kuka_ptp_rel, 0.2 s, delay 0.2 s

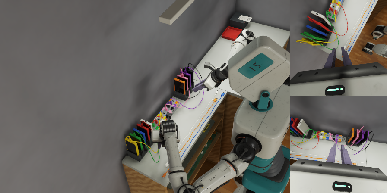R joints 108 35 -81 132 -106 98 93, 440 -100 244, 64 1 -77, 2 -100 0, 19. L joints 103 74 -84 122 -83 86 -8, 426 283 182, 28 -16 -95, -82 -56 -15, 24. Torso joints 354. Base. Camera -141 1035 1544, 44 -53 -72, -83 -55 -11

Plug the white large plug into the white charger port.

R: PTP_REL {A1 0.00, A2 -0.28, A3 -0.04, A4 -0.04, A5 -0.04, A6 0.08, A7 0.20}
L: PTP_REL {A1 -3.16, A2 -3.88, A3 -2.28, A4 -3.23, A5 -1.97, A6 1.71, A7 -10.71}
